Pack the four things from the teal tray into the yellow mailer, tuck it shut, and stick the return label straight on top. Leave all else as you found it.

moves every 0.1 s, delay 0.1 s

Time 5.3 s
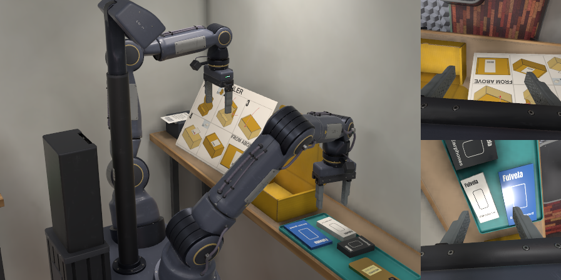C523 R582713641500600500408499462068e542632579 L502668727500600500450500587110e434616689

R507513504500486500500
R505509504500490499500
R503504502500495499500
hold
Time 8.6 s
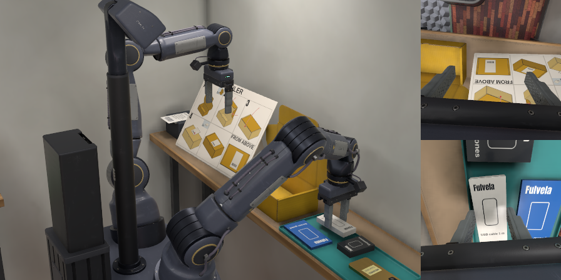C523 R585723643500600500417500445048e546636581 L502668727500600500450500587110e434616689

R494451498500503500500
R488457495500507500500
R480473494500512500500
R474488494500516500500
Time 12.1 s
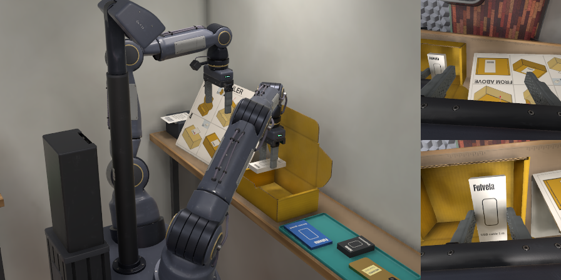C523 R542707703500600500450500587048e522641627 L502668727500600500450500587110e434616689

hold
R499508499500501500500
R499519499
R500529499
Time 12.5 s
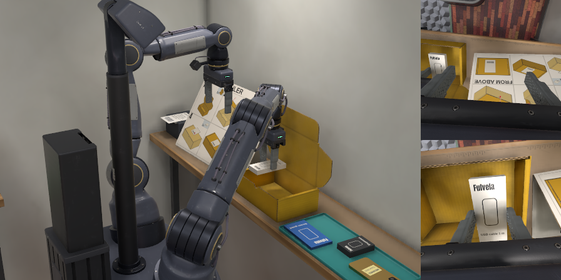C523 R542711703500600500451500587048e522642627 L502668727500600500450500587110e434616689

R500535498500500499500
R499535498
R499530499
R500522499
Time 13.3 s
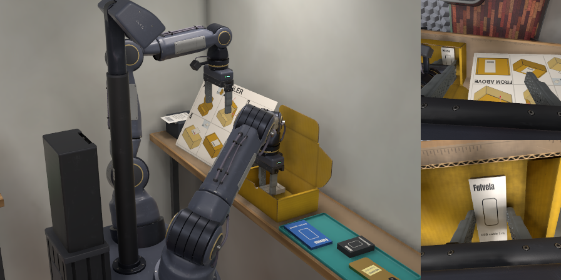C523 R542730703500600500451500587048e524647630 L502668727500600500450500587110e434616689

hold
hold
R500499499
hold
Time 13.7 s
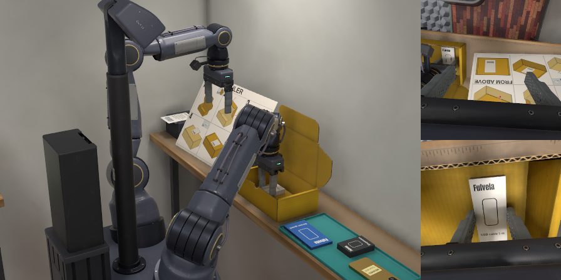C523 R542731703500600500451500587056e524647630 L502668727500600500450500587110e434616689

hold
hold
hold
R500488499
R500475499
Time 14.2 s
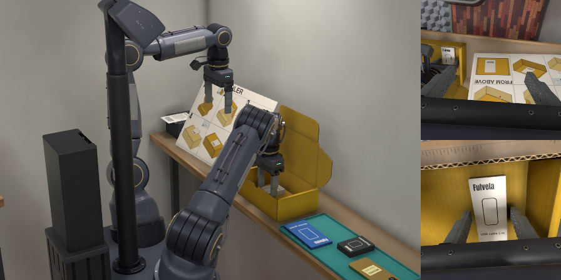C523 R542729703500600500451501587061e524646630 L502668727500600500450500587110e434616689

R499462498
R500454496500500500510
R506456486
R512465474
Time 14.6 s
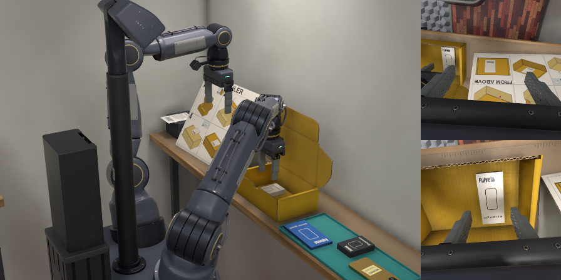C523 R542712701500600500451500587064e522640626 L502668727500600500450500587110e434616689

R518481462500501500500e512479467
R521494455
R523501453
R523501452
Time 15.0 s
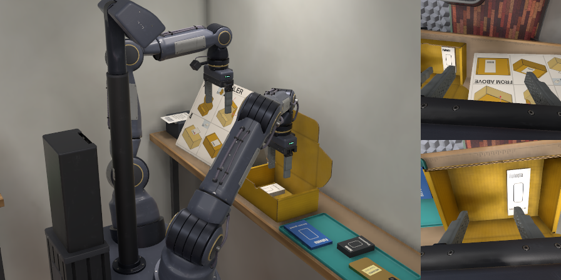C523 R551708683500600500452500588071e527631610 L502668727500600500450500587110e434615689

R522501453
R522501453500501500500
R523501452
R523501452
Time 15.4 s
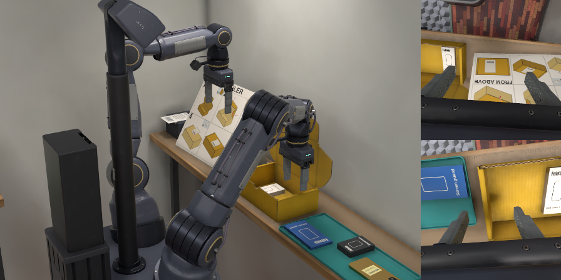C523 R561709663501600500452500588071e529626595 L502668727500600500450500587110e434615689

R522501454
R523502452
R524503453
R527505455500501500500
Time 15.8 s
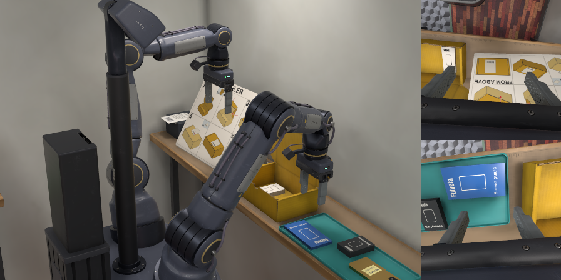C523 R571710643500600500452500588071e530623582 L502668727500600500450500587110e434615689

R530508458
R531510461
R534512464
R534513468
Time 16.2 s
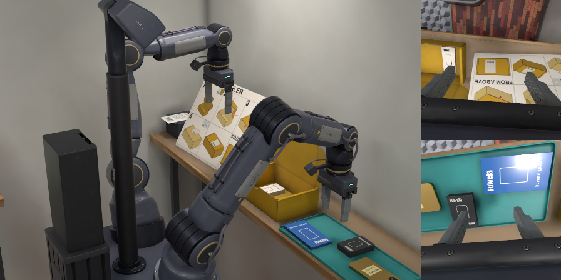C523 R585714627500600501453500588071e533625576 L502668727500600500450500587110e434615689

R528512474
R519508482
R510503490
hold
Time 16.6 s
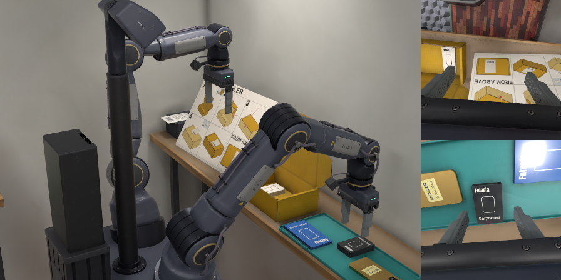C523 R594718618500600500453500588071e537628574 L502668727500600500450500587110e434615689

R499499500500501500500
hold
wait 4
R499500501
hold
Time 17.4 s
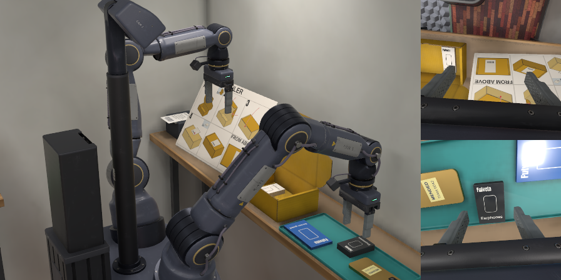C523 R594718619500600500454500589071e537628574 L502668727500600500450500587110e434615689

R499499500
hold
hold
R500509499
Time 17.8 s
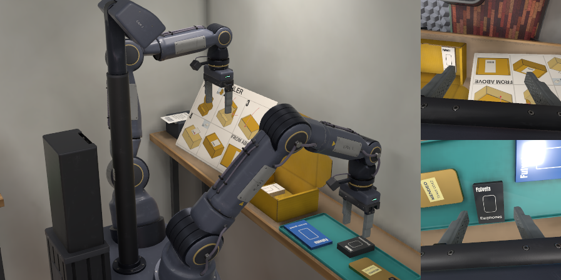C523 R594718619500600500454500589071e537628574 L502668727500600500450500587110e434615689

R500519499499499500500
R500523499
R500521500
R500519500
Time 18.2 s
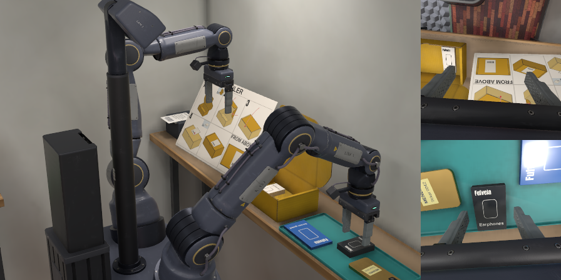C523 R594727619500600499453501588071e540630576 L502668727500600500450500587110e434615689

R500516500
R499510499
R499505499500500499476
hold
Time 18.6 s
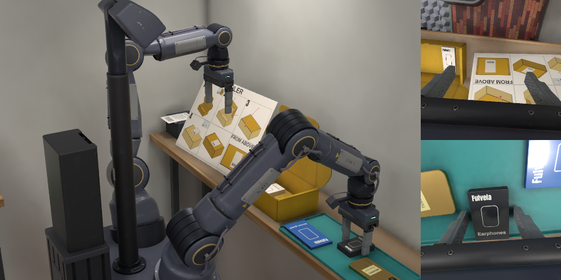C523 R595732619500600499453501588071e542632577 L502668727500600500450500587110e434615689

R499500500
R499500500
hold
hold
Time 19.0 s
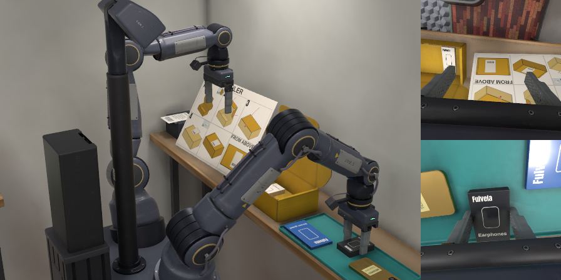C523 R595732619501600499453501588055e542632578 L502668727500600500450500587110e434615689

hold
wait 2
R499490500501500500490
R499479500
R499465500500500500500
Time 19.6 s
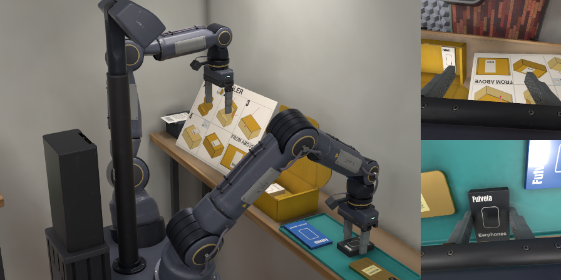C523 R595730619501600500453500588054e541630576 L502668727500600500450500587110e434615689

R498456501
R491454506
R482459513
R472472523
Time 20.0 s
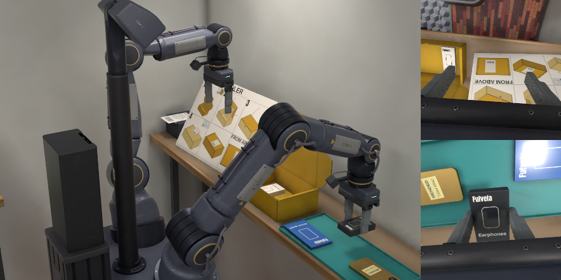C523 R592712621501600500453500588054e534625574 L502668727500600500450500587110e434615689

R465488531
R463497536500499501500
R465499538
R468501541500499500500
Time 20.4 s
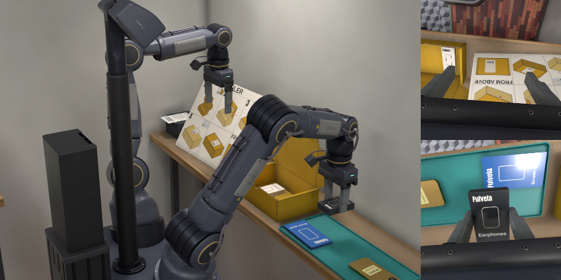C523 R578707635500600500453500588054e530623579 L502668727500600500450500587110e434615689

R471502544
R474501546
R476501546
R476502547501499500500e503511531
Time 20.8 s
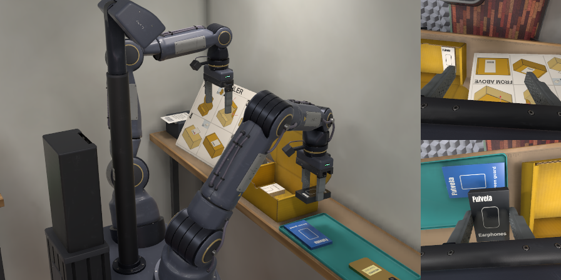C523 R566708654500600499452501588054e529625592 L502668727500600500450500587110e434615689

R477502547
R477501547
R478501544
R481501537
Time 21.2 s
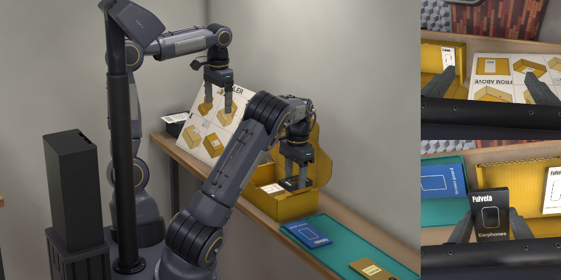C523 R556709674500600499451501587054e529630606 L502668727500600500450500587110e434616689

R487501526500499500500
R493500512
hold
R500499498501500500500
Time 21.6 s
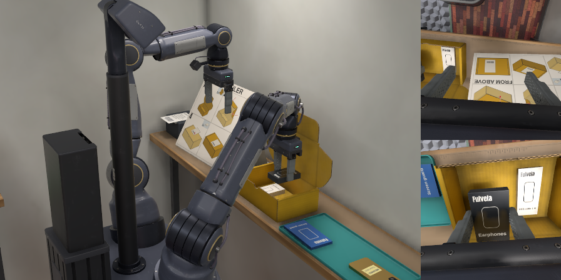C523 R552709684500600499451501587054e527633612 L502668727500600500450500587110e434616689

hold
R500500499
R500508499
R500517499
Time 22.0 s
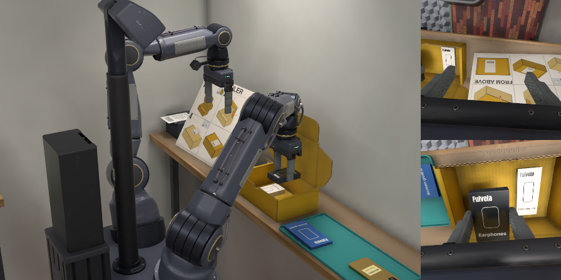C523 R552710684500600500451500587054e528633612 L502668727500600500450500587110e434616689

R501528498
R501534498
R500534499
R500529499501500500500
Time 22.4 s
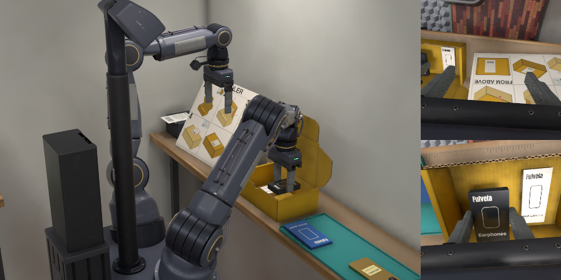C523 R552722684500600500451500587054e530636615 L502668727500600500450500587110e434616689

R500522499
R500515499
R499509499
R500504498500500500513
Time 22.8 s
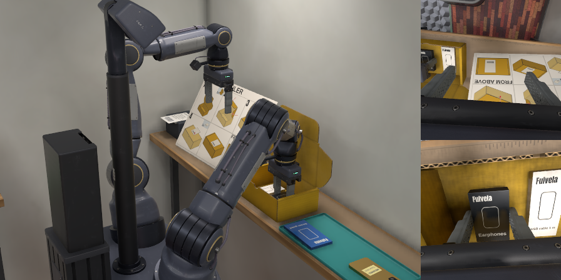C523 R552731684500600500451500587054e531639616 L502668727500600500450500587110e434616689

R500501499
R500501499
hold
hold
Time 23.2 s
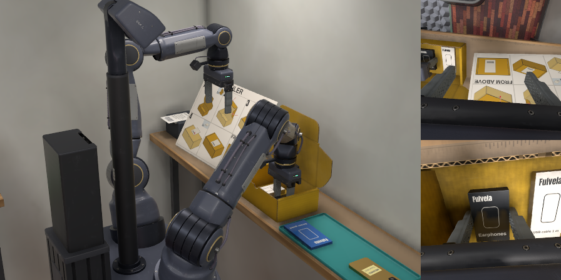C523 R552732684500600500451500587064e531639617 L502668727500600500450500587110e434616689

hold
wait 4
R500499498
hold
hold
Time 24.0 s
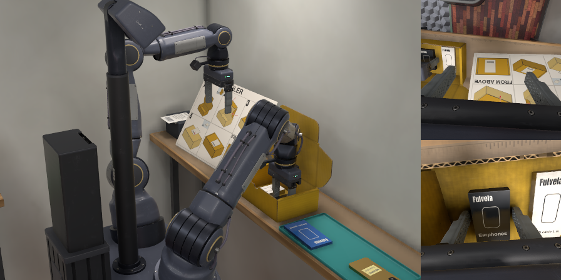C523 R552732684500600500451500587067e531639616 L502668727500600500450500587110e434616689

hold
R499488499
R499475499
R499461499
R500454497500500500471
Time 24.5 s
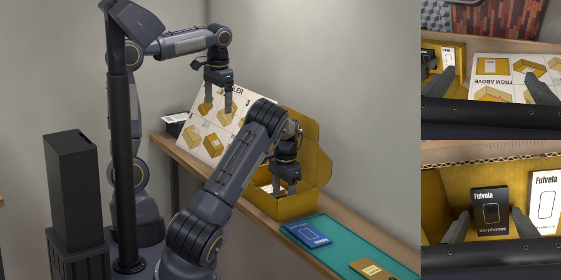C523 R552726684500600500451500587067e530636614 L502668727500600500450500587110e434616689

R502454492500495500500
R503462485500489500500
R505477479500485500500
R505491477500482500500
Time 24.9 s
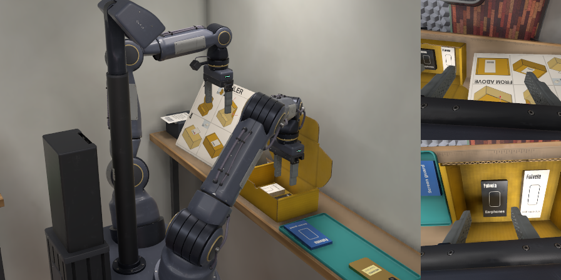C523 R553708680500600501442500581048e528630606 L502668727500600500450500587110e434616689

R506499476500482500500
R505500476500482500500
R506501476500482500500
R506501476500481500500
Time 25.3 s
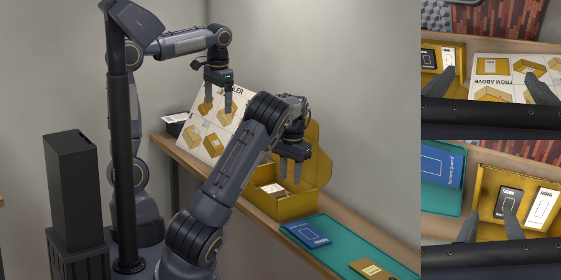C523 R556708670500600501422500563038e530627597 L502668727500600500450500587110e434616689

R505501477499482500500
R505501477499482500500
R505501477500482500500
R506501476500482500500
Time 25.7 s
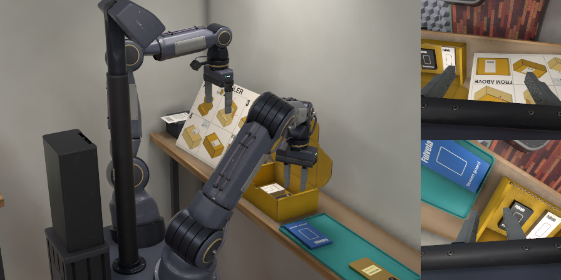C523 R558708660500600500408500539038e531626589 L502668727500600500450500587110e434616689

R505500476500482500500
R505501476500482500500
R505501476500482500500
R506501476500481500500
